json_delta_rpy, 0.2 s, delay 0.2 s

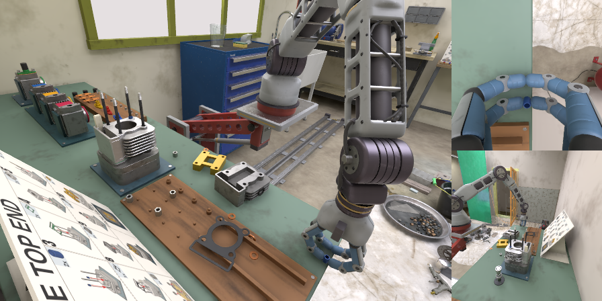R 704 -443 0, 1 1 -100, 100 1 1, 0, tips 19 -8 131, 18 6 131, -18 13 131, -18 -13 131. Camera 717 -840 445, -53 66 -53, 75 66 7

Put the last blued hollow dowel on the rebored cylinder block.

{"arm": {"position": {"x": 0.0, "y": -0.1, "z": 9.8}, "thumb": {"thumb_x": 0.0, "thumb_y": 1.1, "thumb_z": -0.8}, "index": {"index_x": 0.0, "index_y": -1.4, "index_z": -0.8}, "middle": {"middle_x": 0.0, "middle_y": -2.2, "middle_z": -1.1}, "ring": {"ring_x": 0.0, "ring_y": 2.2, "ring_z": -1.1}}}
